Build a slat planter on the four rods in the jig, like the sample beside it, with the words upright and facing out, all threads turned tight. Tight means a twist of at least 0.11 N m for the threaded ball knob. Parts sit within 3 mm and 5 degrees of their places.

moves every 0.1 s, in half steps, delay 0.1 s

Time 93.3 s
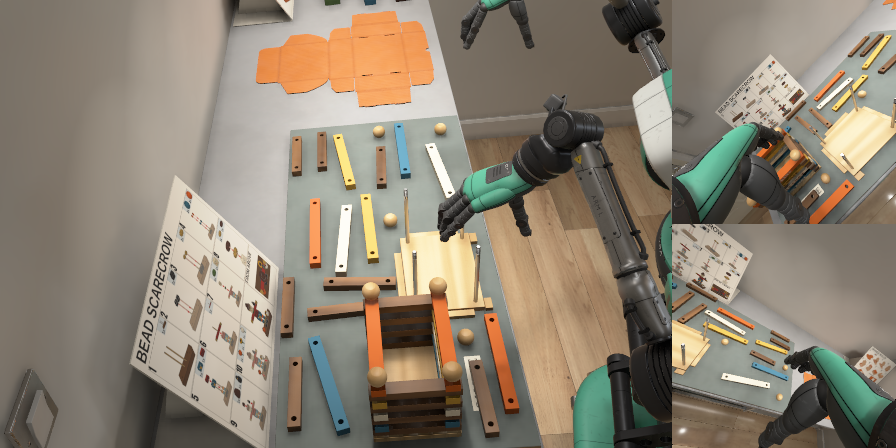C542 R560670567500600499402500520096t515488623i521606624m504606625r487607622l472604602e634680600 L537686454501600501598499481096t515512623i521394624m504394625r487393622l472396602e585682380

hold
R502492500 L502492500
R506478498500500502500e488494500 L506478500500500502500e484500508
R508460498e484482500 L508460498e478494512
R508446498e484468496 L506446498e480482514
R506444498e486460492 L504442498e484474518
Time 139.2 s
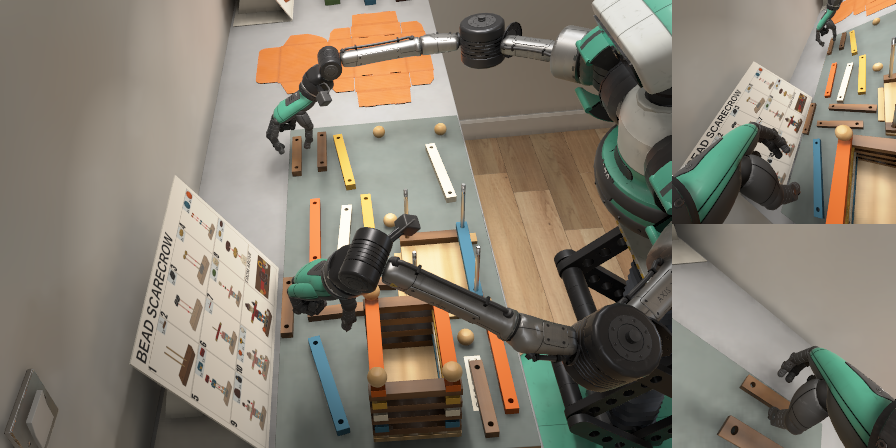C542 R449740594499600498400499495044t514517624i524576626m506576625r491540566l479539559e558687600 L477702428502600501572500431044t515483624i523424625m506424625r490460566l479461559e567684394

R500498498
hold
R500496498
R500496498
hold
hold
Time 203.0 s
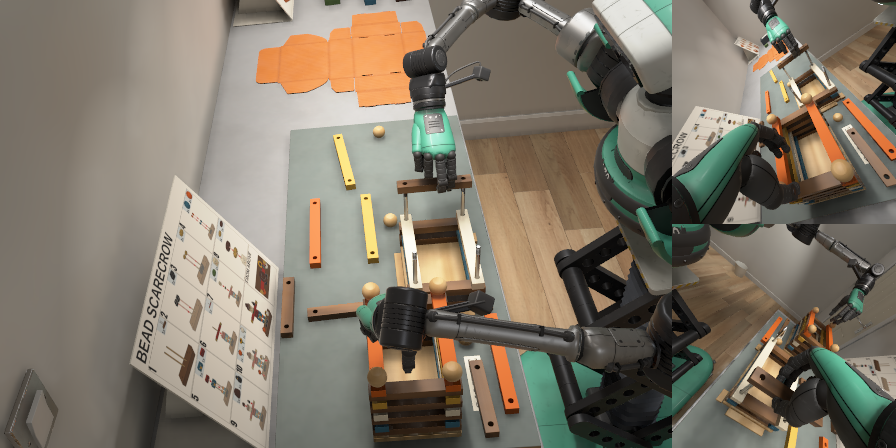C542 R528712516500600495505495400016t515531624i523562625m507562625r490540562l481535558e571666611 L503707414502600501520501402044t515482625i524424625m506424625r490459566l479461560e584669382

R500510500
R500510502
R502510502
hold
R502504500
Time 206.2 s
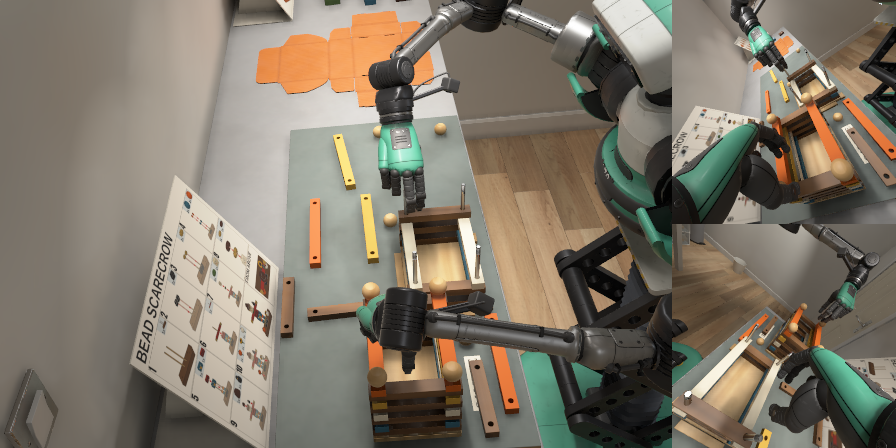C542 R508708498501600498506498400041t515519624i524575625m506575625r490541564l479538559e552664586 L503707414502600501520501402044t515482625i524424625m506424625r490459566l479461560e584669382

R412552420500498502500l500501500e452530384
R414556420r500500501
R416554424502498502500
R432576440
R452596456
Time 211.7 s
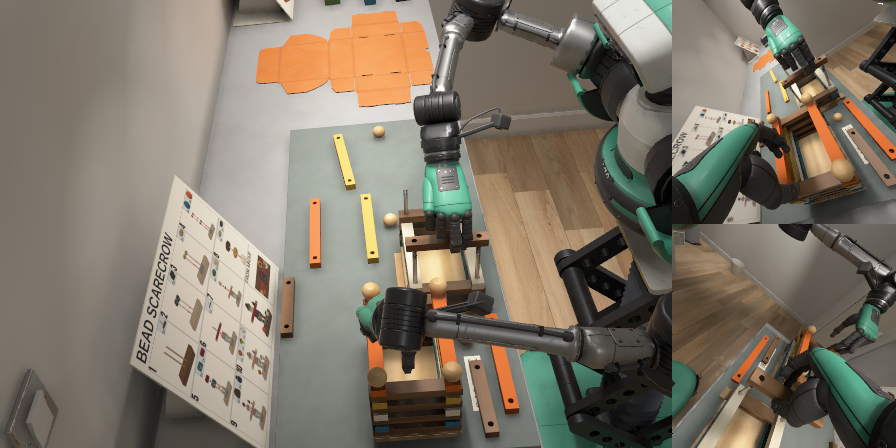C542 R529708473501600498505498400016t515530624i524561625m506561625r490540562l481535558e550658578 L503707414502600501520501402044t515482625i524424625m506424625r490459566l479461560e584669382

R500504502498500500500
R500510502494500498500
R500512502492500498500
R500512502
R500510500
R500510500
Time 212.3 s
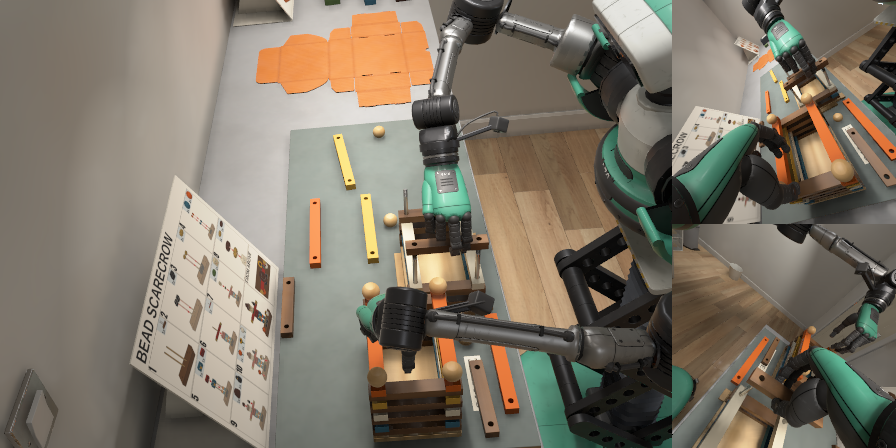C542 R529710473502600494505494400016t515530624i524561625m506561625r490540562l481535558e550660580 L503707414502600501520501402044t515482625i524424625m506424625r490459566l479461560e584669382

R500512500
R500512502e500500502
R500512502e500498498
R500510500
R502508500
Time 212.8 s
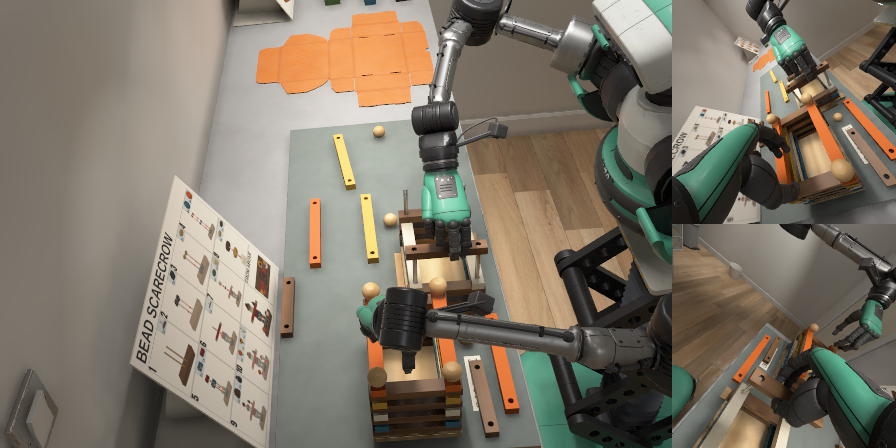C542 R529714474502600495505494400016t515530624i524561625m506561625r490540562l481535558e550661580 L503707414502600501520501402044t515482625i524424625m506424625r490459566l479461560e584669382

R504506500
R502504502
R500504500
R500504500
hold
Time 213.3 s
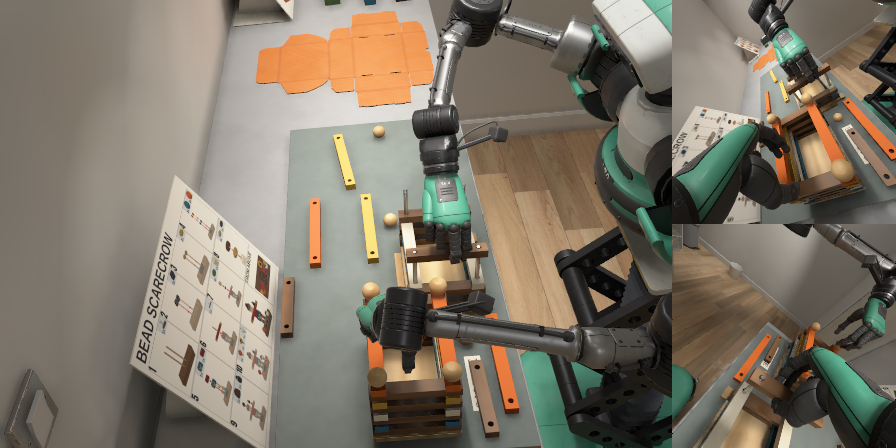C542 R529715473502600494505494400016t515530624i524561625m506561625r490540562l481535558e550662580 L503707414502600501520501402044t515482625i524424625m506424625r490459566l479461560e584669382

hold
R500502500
R500508500502500500500
R500516500506500500500
R502526498
R502534498
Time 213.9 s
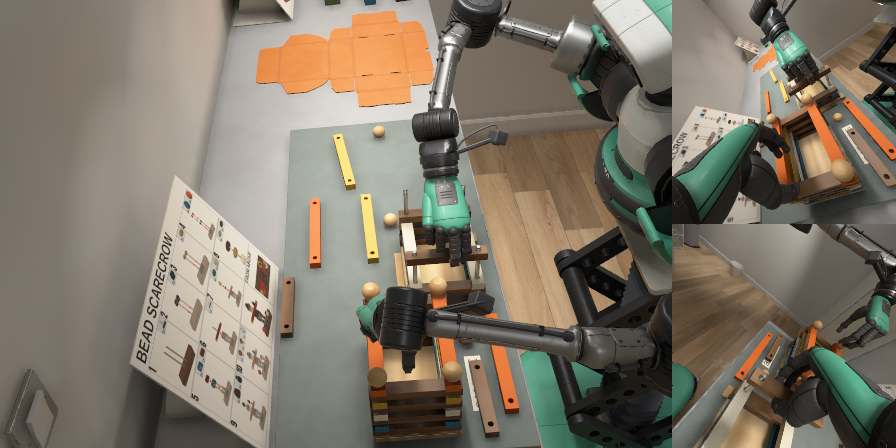C542 R529717473502600496505496400016t515530624i524561625m506561625r490540562l481535558e549662579 L503707414502600501520501402044t515482625i524424625m506424625r490459566l479461560e584669382

R502546500
R500552502e494516494
R500546500
R500530500
R502514500
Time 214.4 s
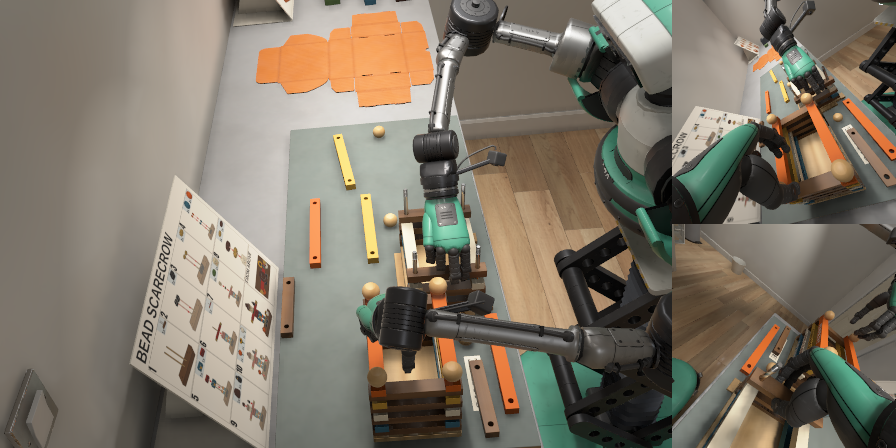C542 R529728473502600497505497400016t515530624i524561625m506561625r490540562l481535558e548666577 L503707414502600501520501402044t515482625i524424625m506424625r490459566l479461560e584669382

hold
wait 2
R500500500t501513496i499494498m500493497l500500501 L500498500
R500494500t500501500i500500501m500499500l500501500 L500496500
R500468502t500499500i500501500m500501500l501500500
R496438510500504500500t500499500i500502500m500502500l501500500 L500496506
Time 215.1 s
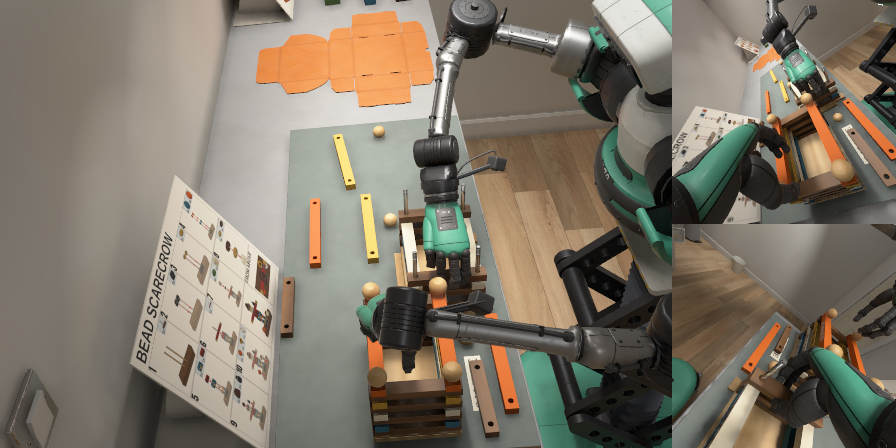C542 R529729473502600497505497400019t515528625i524562626m507562626r490540562l480536558e548666578 L503706414502600501520501402044t515482625i524424625m506424625r490459566l479461560e584669382

R482422544500516500500t500499499i500502499m500502499e524462542 L498494532500490500500
R466422580500528500500t500497499i500502499m500502499e542460570 L496490564498480500500
R456434606500536500500t500492500i500508500m500509500r500500502l500501500e552468584 L494486596498470500500
R454450612500540500500t500490500i500512500m500512500e556478582 L492482614500464500500
R452462612502540500500r500500502l499501500e556486574 L490480622500462502500
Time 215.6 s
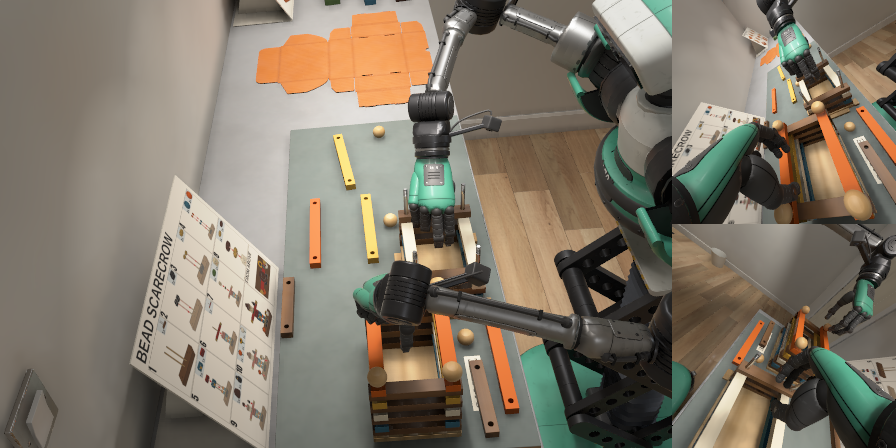C542 R522712490501600496484497401031t515523624i524569625m507569625r490540563l480536558e558658594 L501704428503600500535499406044t515482625i524424625m506424625r490459566l479461560e584667383

R450466612502540500500t500496500r500500502l500501500e556494568 L490484622500460502500
R450474614502540498500r500500502l500501500e554500560 L490496622500460502500
R450484616502542500500l500501500e552502552 L488508622502460500500
R450506614502540500500l500501500 L488518622502462500500
R450526610502540500500l500501500 L490520622500460502500e456456554
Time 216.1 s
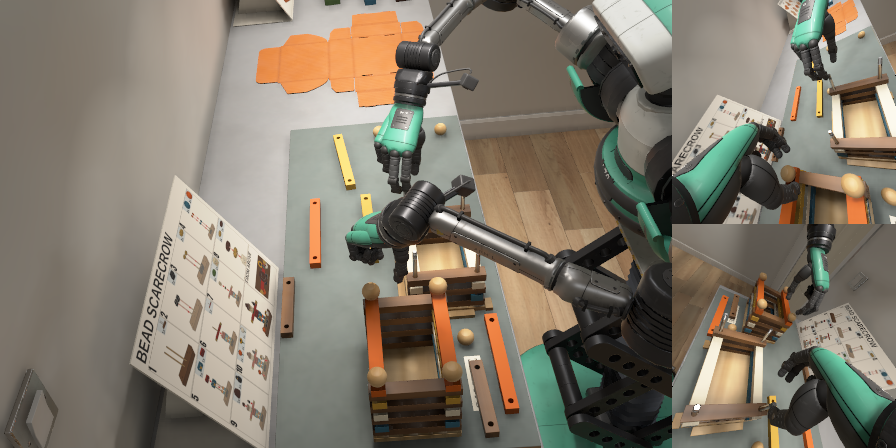C542 R510706516500600497454497411044t515517624i524576625m507576625r490540565l479537558e569658607 L498703456502600501562499421044t515482625i524424625m506424625r490459566l479461560e579661388

R452544608502540500500l500501500 L490524622500460502500e452450568
R454550606502538500500 L490522622500460502500e450446584
R456554606502538500500l500501501 L490524622500460500500e448454596
R454556606502538500500 L488522622500460502500e452456608
R452554606502538500500 L488522622500460502500e456462620
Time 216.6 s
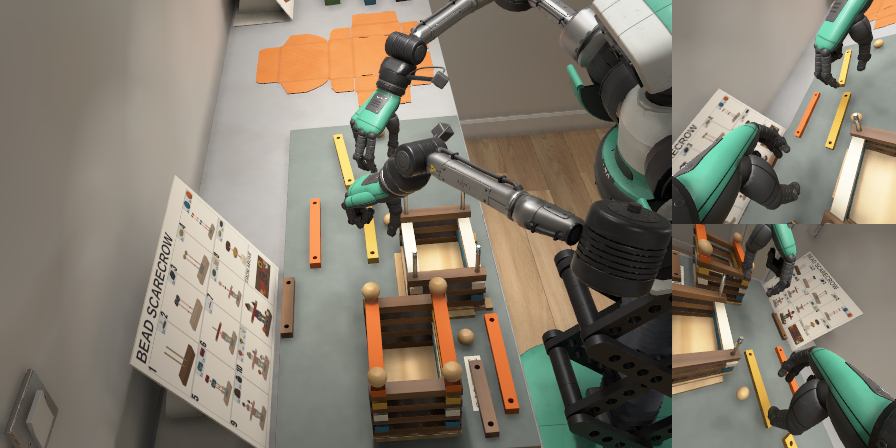C542 R498716543500600497426498433044t515517624i524576625m507576625r490540566l479538559e579664617 L495709487502600501585499447044t515482625i524424625m506424625r490459566l479461560e566649406

R454554606500538500500 L488522620500462502500e460472632
R454554606500538502500 L490530618500462502500e460500628
R454554606502538502500 L490540614500462502500e460528620
R454554604502538500500e498526504 L492562602502466500500e466540616
R454552600502536500500 L490580588502470500500e470558606
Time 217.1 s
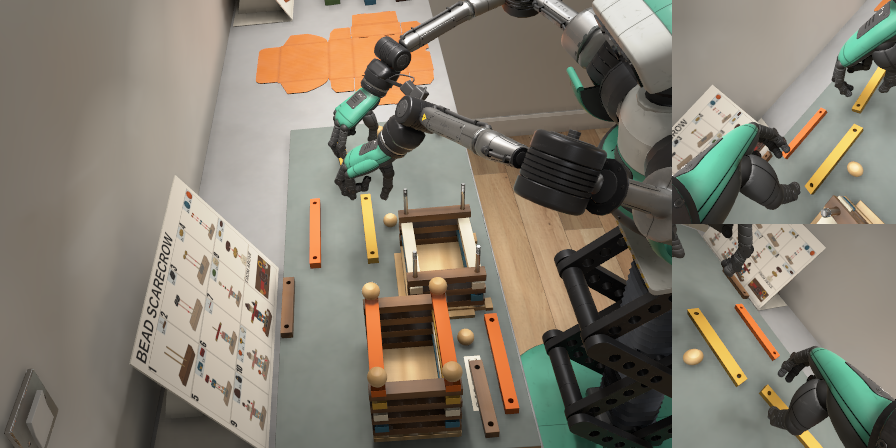C542 R486730571499600497408498461044t515517624i524576625m507576625r490540566l479539559e582670620 L492716517501600501598499478044t515482625i524424625m506424625r490459566l479461560e555646437

R464546584502530500500 L492592580500474502500e468588590
R474532560502522502500 L494592576500476502500e472614576
R486514532500512502500 L496576560500480502500e482608564
L496556542500484502500e494584548
L498530522e500546526
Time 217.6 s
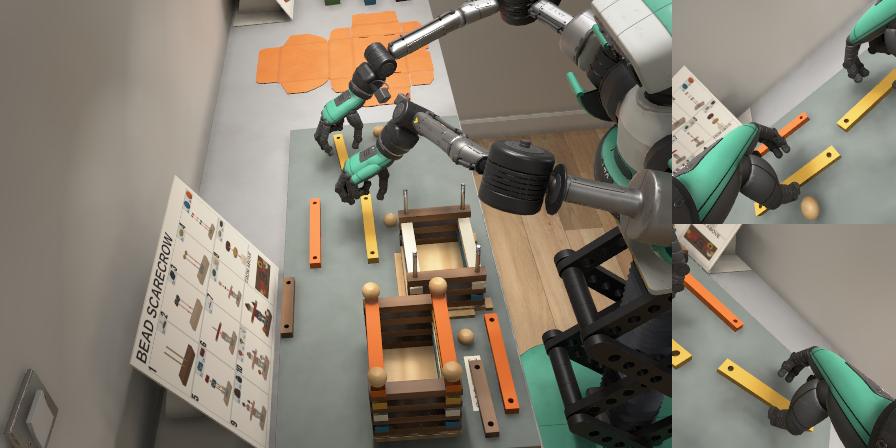C542 R477740590499600498401499483044t515517624i524576625m507576625r490540566l479539559e581673620 L490737537501600501600499500044t515482625i524424625m506424625r490459566l479461560e548668460

R500498498502500500500
R500498498 L500500498502500500500
hold
hold
hold
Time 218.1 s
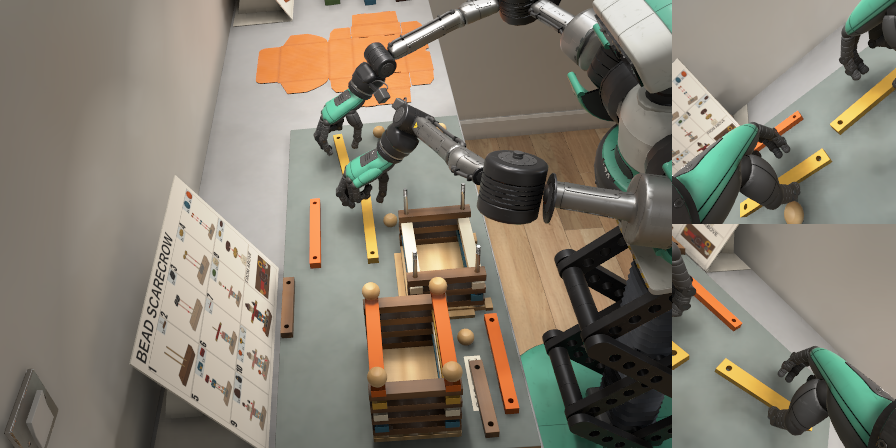C542 R477740590499600498401499483044t515517624i524576625m507576625r490540566l479539559e580673619 L490741540500600502600499504044t515482625i524424625m506424625r490459566l479461560e548674463

L500514500t500495500i500505500m500505500e498516498
L502530500e496534500
L500538498t500495500m500505500e496546498
L498532498t500495500i500504500m500505500e498542498
L498526498t500495500i500504500m500505500e498536502
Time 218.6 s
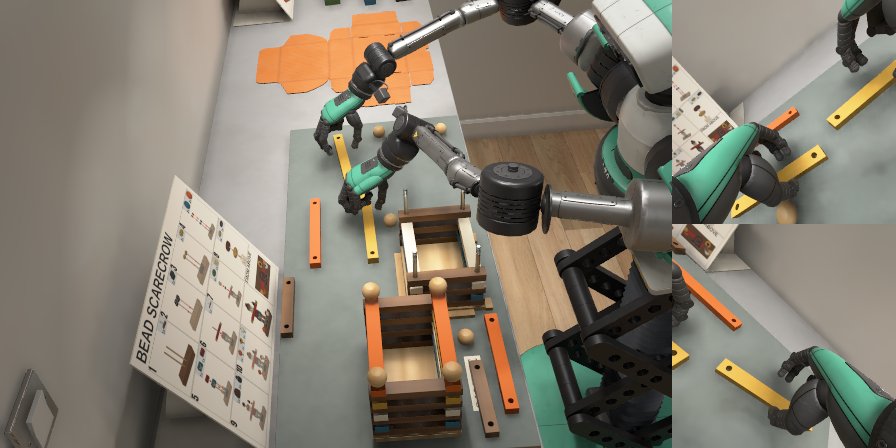C542 R477740590499600498401499483044t515517624i524576625m507576625r490540566l479539559e580673620 L490747540501600502600499504034t515477625i524428625m506429625r490459566l479461560e548679463

L500520500t500495500i500504500m500505500e500526502
Lt500495500i500504500m500505500e500514502
Lt500495500i500504500m500505500
L502500500t500495500i500504500m500505500
Lt500500499i500504500m500501499
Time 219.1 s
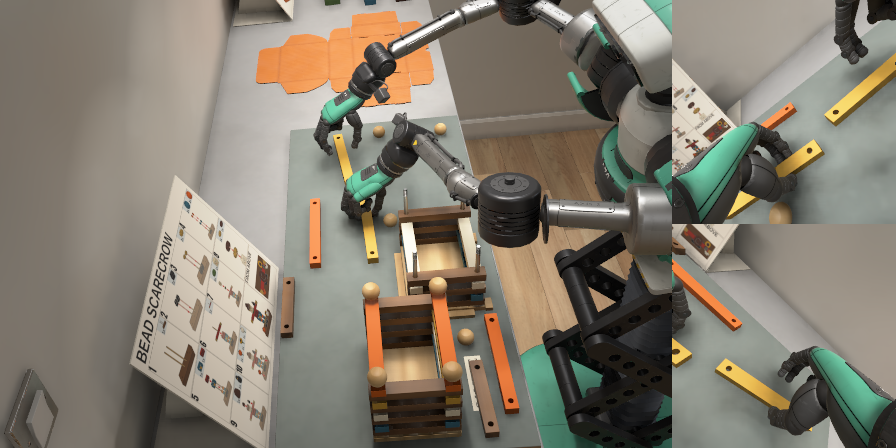C542 R477740590499600498401499483044t515517624i524576625m507576625r490540566l479539559e580673619 L490750540501600502600499504020t515471625i524435625m506436626r490459566l479461560e548685462

Li500502500m500500499
Lt500488497i499503499m500505498r500500499l500500499
Lt502478494i498507498m500510497r500500497l501500497
Lt503472490i498511496m499513495
Ll503503499
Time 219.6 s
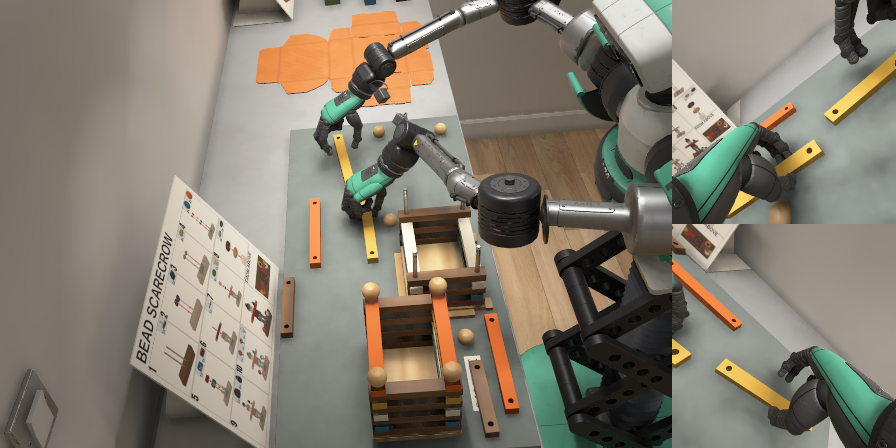C542 R477740590499600498401499483044t515517624i524576625m507576625r490540566l479539559e580673619 L490750540501600502600499504017t515469624i523436625m507437625r490459564l479461558e548685462

Lm499514494r500500499l502502500
Ll502502501
Lt502476491l501501501
hold
Ll501501501
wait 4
L504466494e496498486
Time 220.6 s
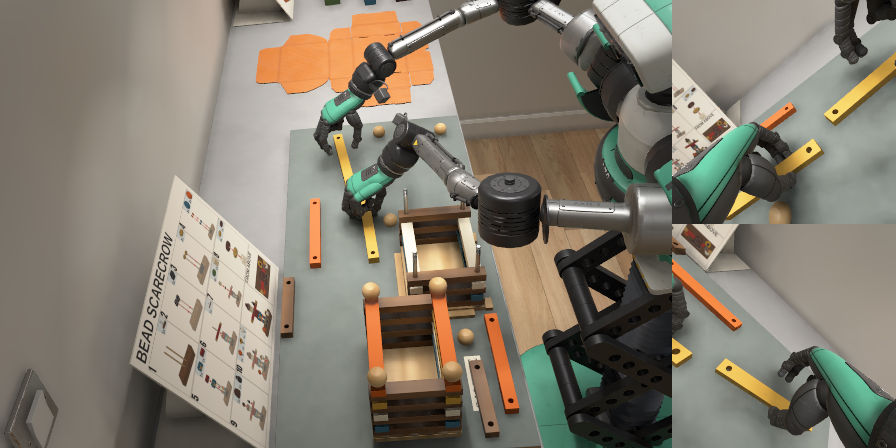C542 R477740590499600498401499483044t515517624i524576625m507576625r490540566l479539559e580673619 L490750540501600502600499504016t515468624i524436625m506437625r490460563l481465559e548685462

L508430486e492498470
L516398468e490486450
L524384454e490466440
L528376446500502500500e494448434
L532380444e498448438
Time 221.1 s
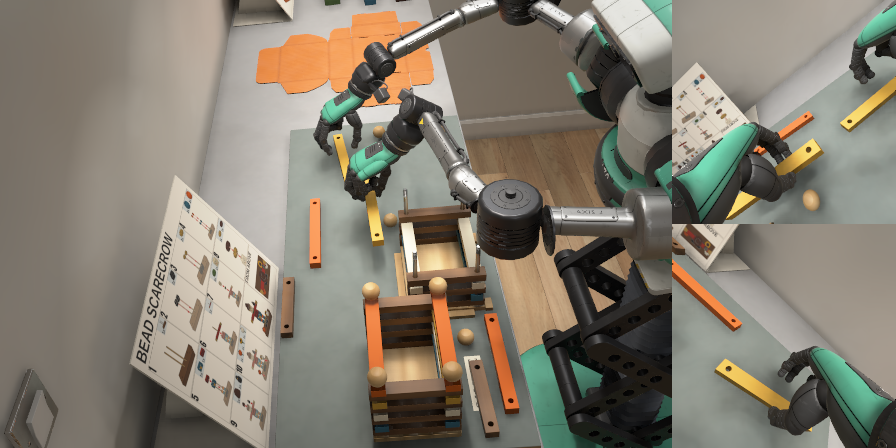C542 R477740590499600498401499483044t515517624i524576625m507576625r490540566l479539559e580673620 L494726532500600502600500503016t515468624i524436625m506437625r490460563l481465559e546679450

L534386438498504500500e506436430
L542400428498504498500e510442426
L552434408498504498500e516464404
L558474398500504498500e522492388
L548506412500504498500
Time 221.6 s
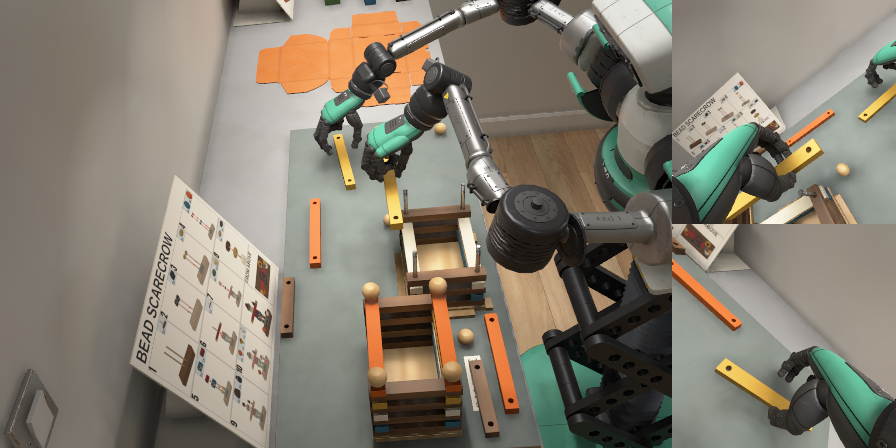C542 R477740590499600498401499483044t515517624i524576625m507576625r490540566l479539559e580673619 L504706515500600502600500500016t515468624i524436625m506437625r490460563l481465559e548669434

L534522440
L518520472
hold
hold
hold
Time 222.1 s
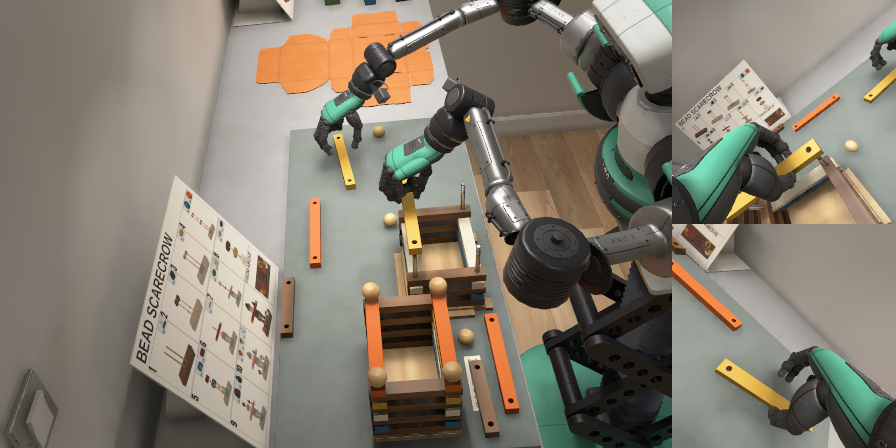C542 R477740590499600498401499483044t515517624i524576625m507576625r490540566l479539559e580673619 L510709504501600502600499499016t515468624i524436625m506437625r490460563l481465559e551671419

L500500500498500500500
L500504500498500502500
L502510500496500506500
L504512500496500508500
L502512500
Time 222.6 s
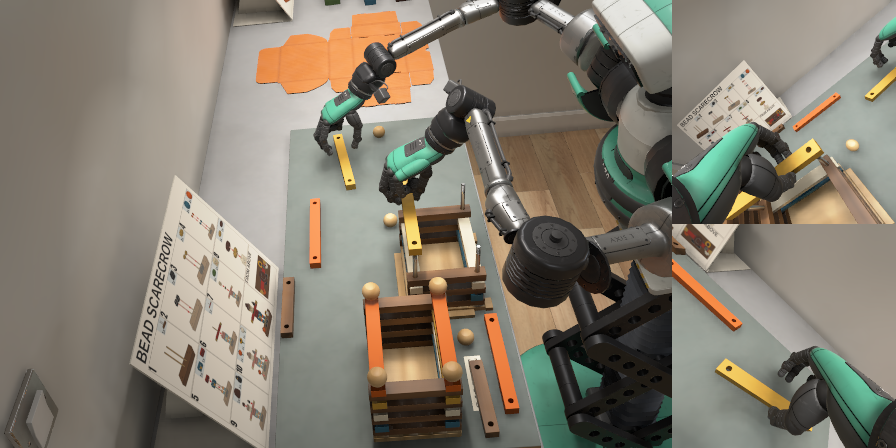C542 R477740590499600498401499483044t515517624i524576625m507576625r490540566l479539559e580673619 L511710504498600500600502499016t515468624i524436625m506437625r490460563l481465559e551671420

L500512500
L500512500
L500510500
L502510500
L502510500
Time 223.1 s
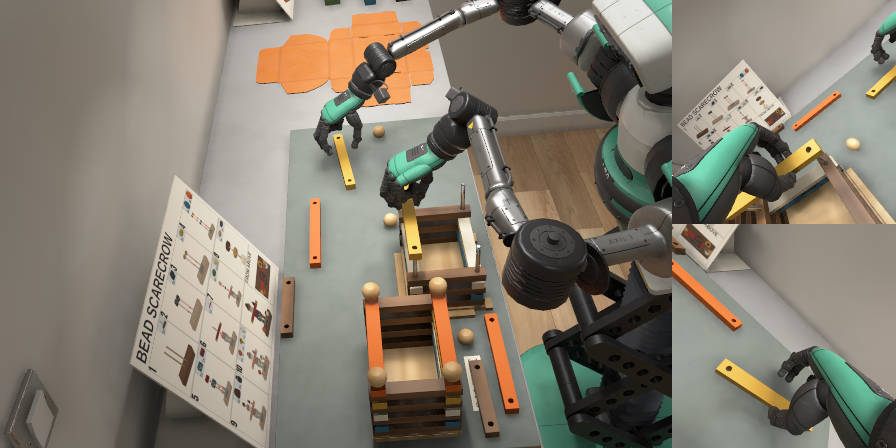C542 R477740590499600498401499483044t515517624i524576625m507576625r490540566l479539559e580673619 L511714504497600499600503499016t515468624i524436625m506437625r490460563l481465559e551672420

L502512500
L500510500
L500508498
L500504498
L500504498
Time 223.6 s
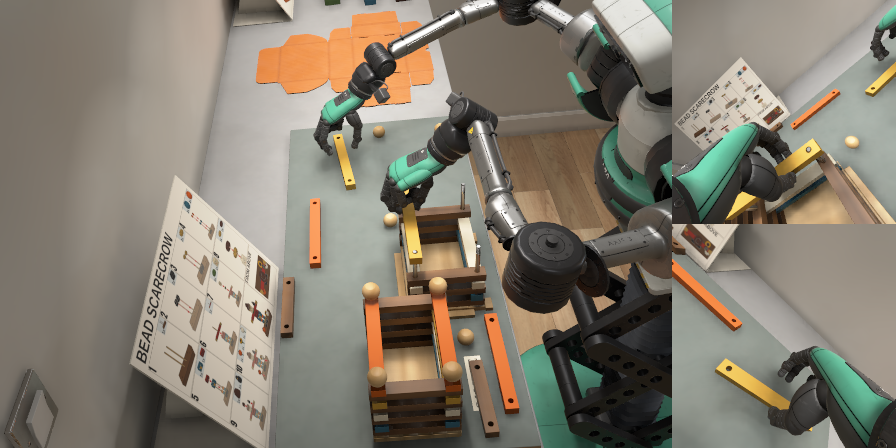C542 R477740590499600498401499483044t515517624i524576625m507576625r490540566l479539559e580673619 L511716504497600499600503499016t516468624i524436625m506437625r490460563l481465559e551673420

L500504500
hold
hold
hold
L500506500500500498500
L500516500500500496500
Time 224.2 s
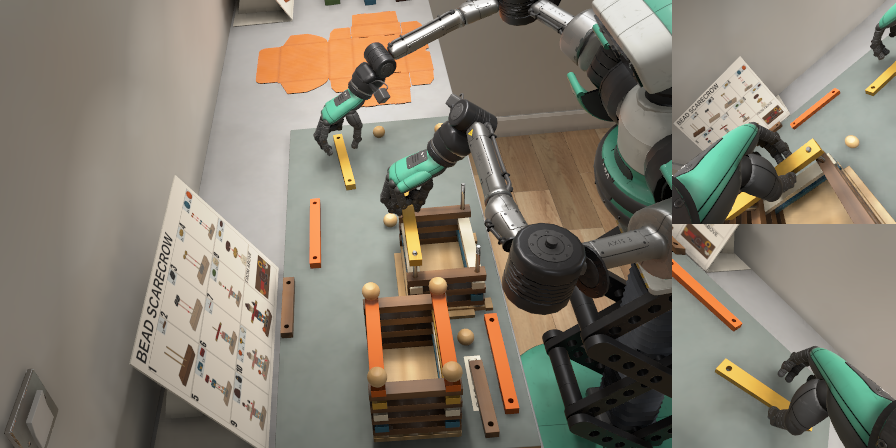C542 R477740590499600498401499483044t515517624i524576625m507576625r490540566l479539559e580673619 L511717504497600499600503499016t516468624i524436625m506437625r490460563l481465559e551674420

L500532500
L500542500500500498500e498514502
L500544500e500510498
L500534500e500510498
L502518500
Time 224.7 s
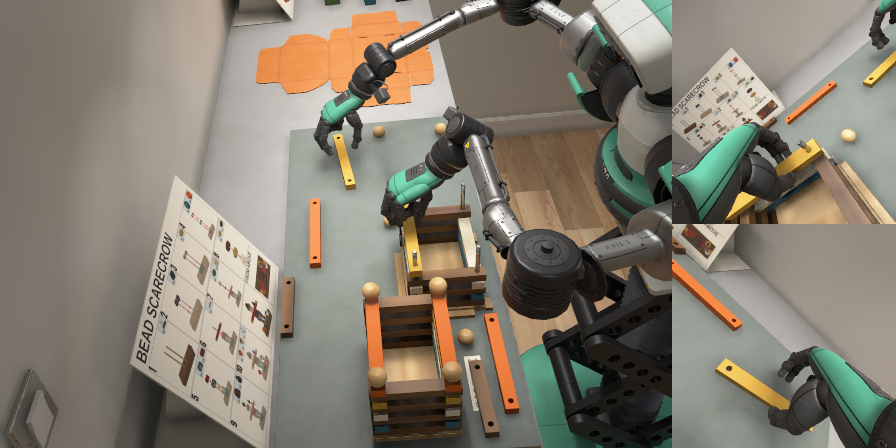C542 R477740590499600498401499483044t515517624i524576625m507576625r490540566l479539559e580673619 L510725504499600499600501499016t516468624i524436625m506437625r490460563l481465559e551677420

hold
L500500500
hold
R500502500t500503500i500497500m500497500
R500514500t500505500i500495500m500495500
R502528500
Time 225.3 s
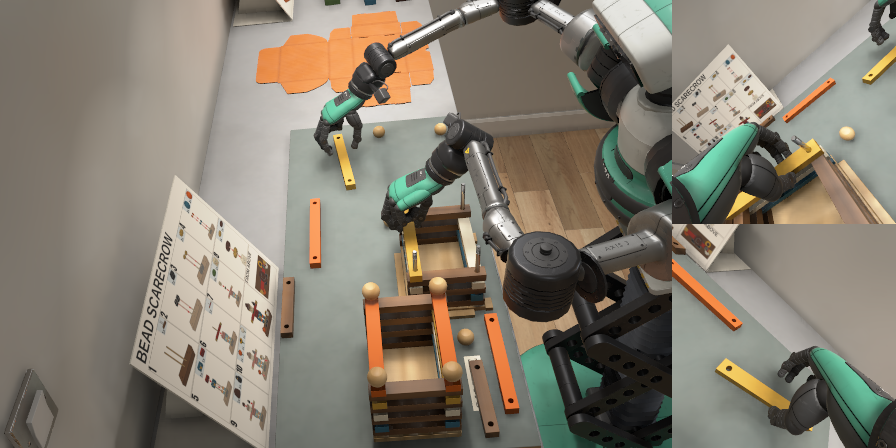C542 R477740590499600498401499483041t515518624i524575625m506574625r490540566l479539559e580673619 L511727504499600499600501499016t515468624i524436625m506437625r490460563l481465559e551678420

R502534500t500504500i500495500m500495500
R500534500t500503500i500495500m500495500
R498526500t500503500i500495500m500495500
R500520500t500503500i500495500m500495500
R500510500t500503500i500495500m500495500
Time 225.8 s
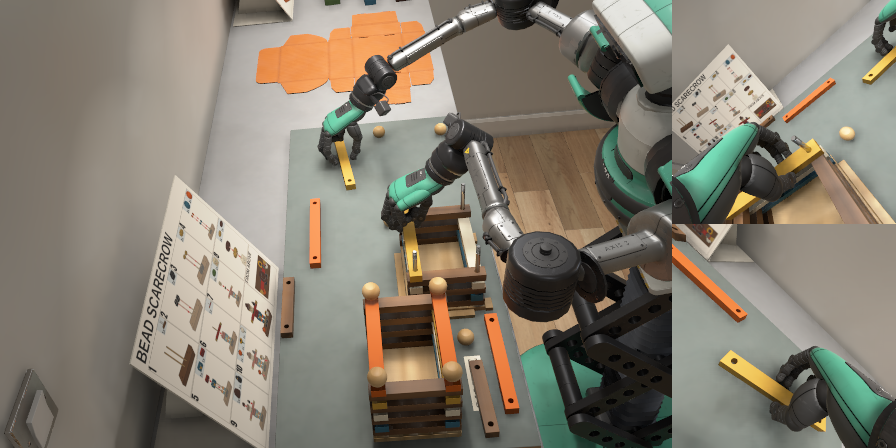C542 R477748590499600498401499483028t515524624i524567625m506567625r490540566l479539559e579675619 L511727504499600499600501499016t515468624i524436625m506437625r490460563l481465559e551678420

Rt500504500i500495500m500495500
Rt500504500i500495500m500495500
Rt500504500i500495500m500495500
Rt500501500i500499500m500499500
Rt501511497i499496498m499496498r500500499l500501499
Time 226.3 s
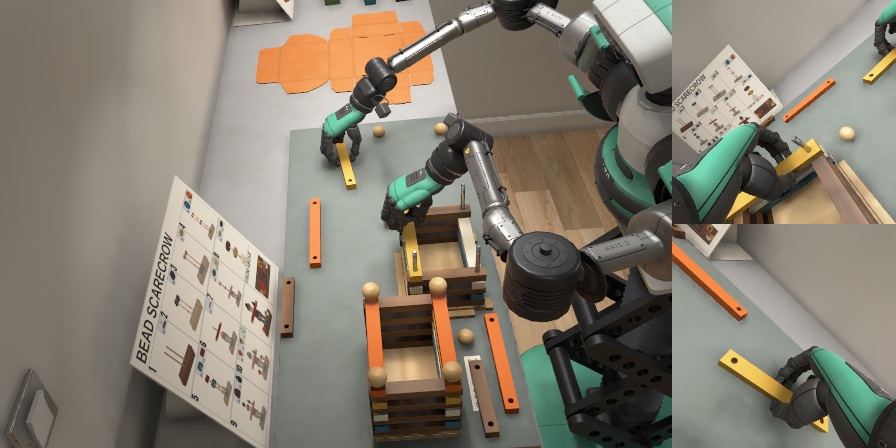C542 R477749590499600498401499483019t515526625i524561626m507560626r490540566l479539559e579676619 L511727504499600499600501499016t515468624i524436625m506437625r490460563l481465559e551678420

Rt502521494i498492497m499492496r500500497l500500497
Rt502526491i498488495m499489494l501500497
Rl502497499
Rt502523492r500500499l502498500
hold
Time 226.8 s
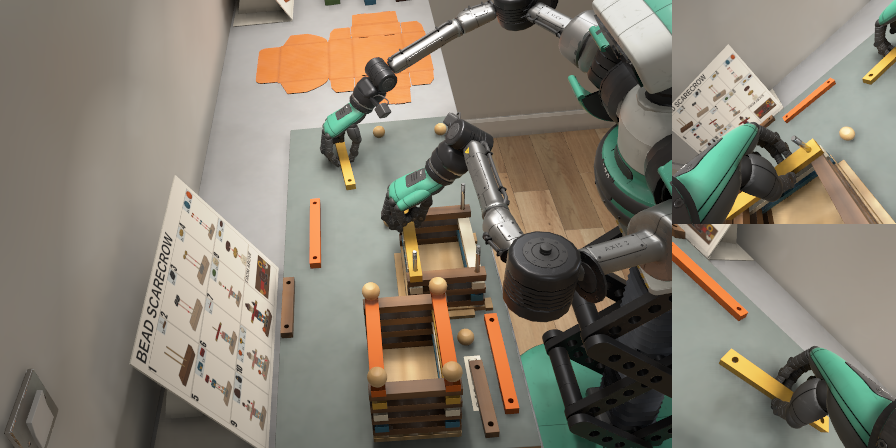C542 R477749590499600498401499483016t515529624i524561625m506560625r490540563l480538557e579676619 L511727504499600499600501499016t515468624i524436625m506437625r490460563l481465559e551678420

Rl502498501
hold
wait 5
R508472488500490500500 Lt501487496i499506498m500507497l499500500
R516446474500476500500 L500494498t501500500i500501500m500501500l500499500
R530436452500456500500 L500470498500502500500t500501500i500499500m500499500l501500500
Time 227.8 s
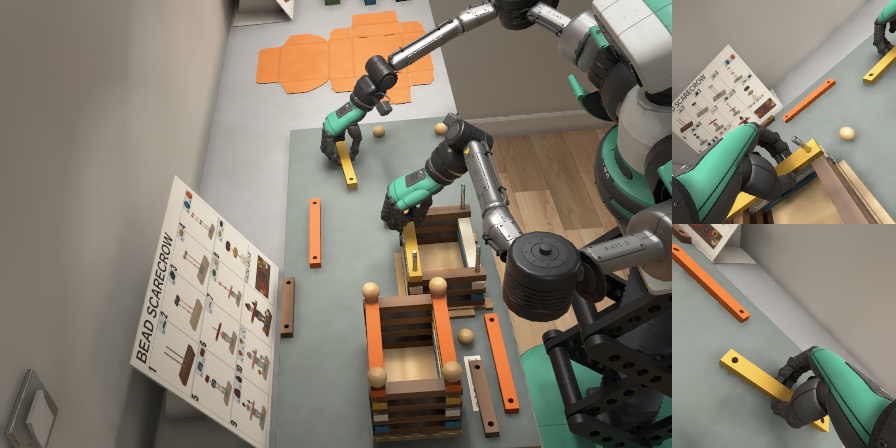C542 R478746588499600498402499479016t515529624i524561625m506560625r490540563l481535558e579676619 L510727504499600499600501499017t515469624i524436625m506437625r490460563l480465559e551678420

R544442432500438500500 L496444488500506500500t500501500i500498500m500498500l501500500
R552446422500428500500 L478432448500526500500t500501500i500497500m500498500
R552446420500426500500e500492500 L458430406500548500500t500502500i500497500m500497500
R552448418500426498500e490488494 L448434384500558498500t499508500i500492500m500492500r500500501l500499500
R550448416500426498500e480488488 L450438386502558498500t499511500i500490500m500489500r500500502l499498502
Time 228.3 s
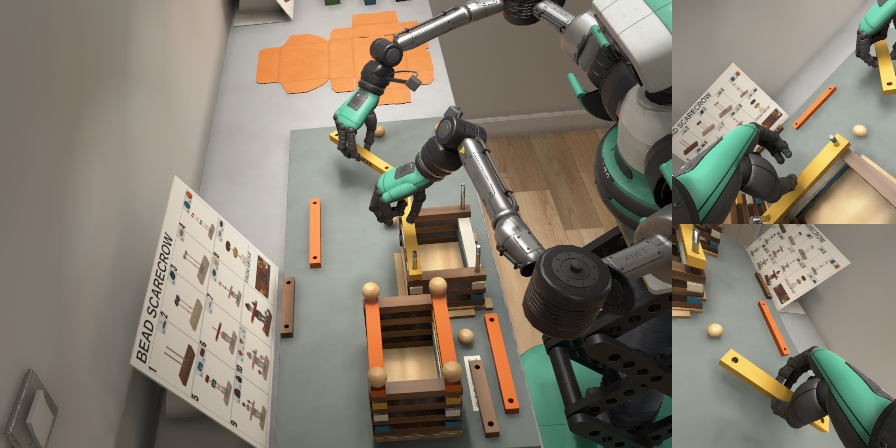C542 R489731571499600499428498431016t515529624i524560625m506560625r490540563l481535558e583675621 L505713492499600499597500477024t516472625i524432625m506434626r490460563l480465559e556675409

R550450420498426498500e472488484 L450452390502558500500i500493500
R550450422498426498500 L448464390500560500500r500500502l500498501
R552448422498426498500 L448474386500560500500
R552448418500426498500 L446478384500560498500l500499500
R552450418500428498500 L446494382500562498500l500499500e498510502
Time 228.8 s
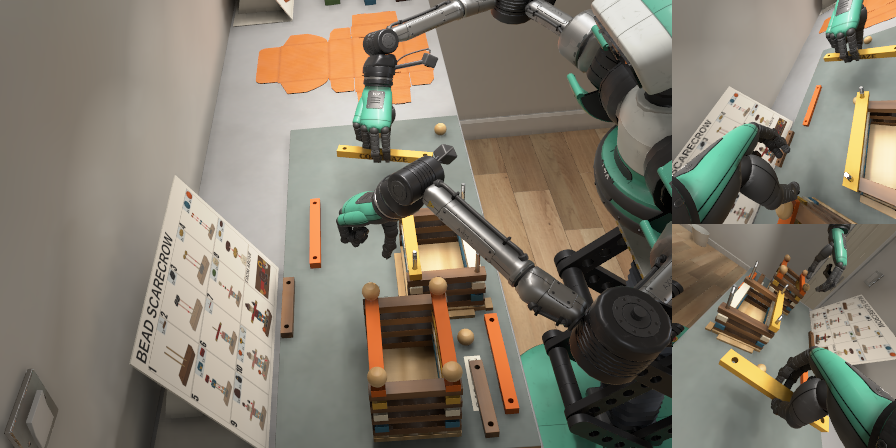C542 R503718551500600499484498401016t515529624i524560625m506560625r490540563l481535558e577671617 L492703463501600501573500432043t515482625i524424625m506423626r490460566l479462560e569677392

R550450418500428498500 L448512384500562500500e482506516
R550448420500426498500 L450528388500560500500
R550450420500426498500e446474442 L452540394498556500500
R550458420500428498500e448474440 L460540414498546500500
R550466422500428500500e448478434 L470530436498534500500
